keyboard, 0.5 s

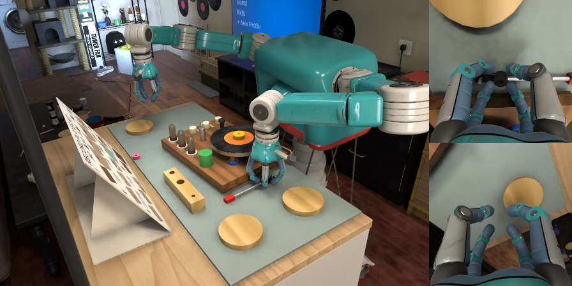R -255 445 1137, 0 100 0, -67 0 74, 30, tips 0 -21 123, 21 0 123, 0 22 123, -22 0 123. L 105 557 771, -1 100 0, -19 0 -98, 27, tips 0 20 123, 21 0 123, 0 -20 123, -21 0 123. Base. Camera 584, -3 49 87, 100 6 0

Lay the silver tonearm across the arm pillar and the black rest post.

L> f2 x11 thumb 0 -6 0 index -8 0 0 middle 0 5 0
